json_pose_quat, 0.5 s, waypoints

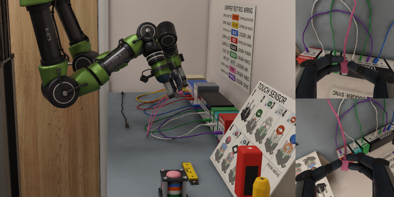R 539 -106 186, 55 21 -81, 16 92 35, 9, tips 0 -14 128, 12 11 130, -12 13 131. L 591 112 164, 32 -12 -94, 2 99 -11, 9, tips 0 14 127, 12 -11 129, -12 -14 130. Base. Camera 288 -1551 527, 10 97 -23, 100 -10 1
{"right": {"position": [0.539, -0.106, 0.186], "rotation": [0.274, 0.127, 0.942, 0.149], "gripper": 0.009, "thumb": [0.000, -0.014, 0.128], "index": [0.012, 0.011, 0.130], "middle": [-0.012, 0.013, 0.131]}, "left": {"position": [0.591, 0.112, 0.164], "rotation": [0.165, 0.002, 0.985, -0.058], "gripper": 0.009, "thumb": [0.000, 0.014, 0.127], "index": [0.012, -0.011, 0.129], "middle": [-0.012, -0.014, 0.130]}, "base": [0.000, 0.000, 0.000]}

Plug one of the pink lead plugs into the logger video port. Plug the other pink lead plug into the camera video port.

{"right": {"position": [0.539, -0.106, 0.136], "gripper": 0.000, "thumb": [0.000, -0.008, 0.126], "index": [0.012, 0.006, 0.128], "middle": [-0.012, 0.006, 0.128]}, "left": {"position": [0.591, 0.112, 0.115], "gripper": 0.000, "thumb": [0.000, 0.007, 0.123], "index": [0.012, -0.006, 0.127], "middle": [-0.012, -0.007, 0.127]}}
